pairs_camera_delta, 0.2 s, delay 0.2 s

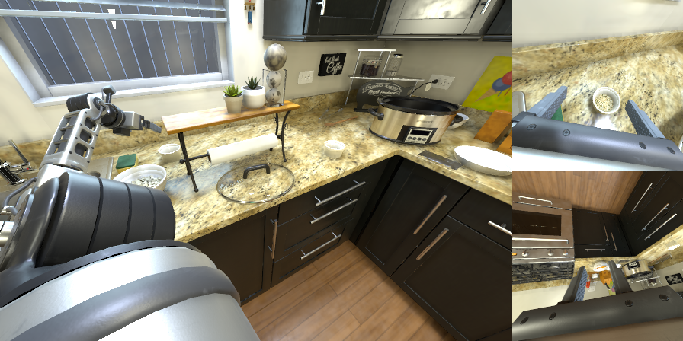R 485 208 -22, 42 24 88, -81 -35 48, 40. L -418 -153 683, 7 5 100, 100 5 -8, 106. Base. Head 52 36. Camera 439, 0 -81 -59

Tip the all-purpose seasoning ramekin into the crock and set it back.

R: position x=+0 y=+0 z=+0 | L: position x=+1 y=+15 z=+16 rotation rx=-1.3 ry=-0.7 rz=-0.3 | base forward=+0 left=+0 turn_left=+0.0
